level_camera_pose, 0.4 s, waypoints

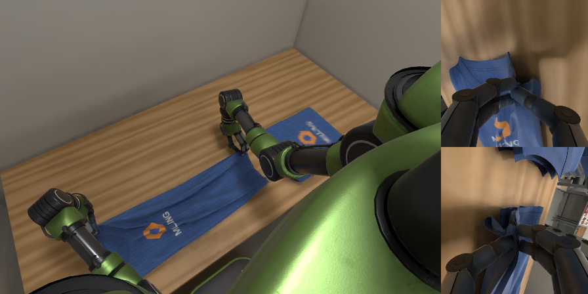R 113 885 583, 43 65 -63, 57 -73 -37, 1, tips 0 -8 141, 12 11 145, -12 9 145. L -400 855 250, 15 96 -22, -29 25 92, 0, tips 0 5 141, 12 -6 144, -12 -6 144. Base. Camera 1769, 2 82 57, 100 -3 0
R528721396543565437557427463001t500500500i500500500m500500500 L400714313515596478471525592000t500500500i500500500m500500500 B500500500

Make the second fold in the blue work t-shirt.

R527722398545562435555424466000t500521488i500481490m500482491 L399715314515596477472527592000t500480488i500518491m500517492
